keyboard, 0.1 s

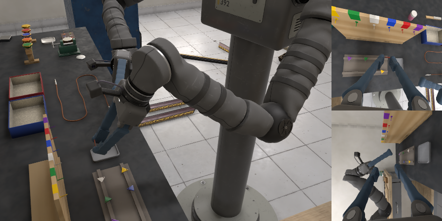R -129 453 709, 2 14 -99, -19 97 13, 50. L -153 485 562, -54 84 2, -23 -17 96, 16. Camera 607, 0 57 82, 100 0 0

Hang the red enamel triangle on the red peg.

L> a12 r3 w8 i1 q2 l2 x1
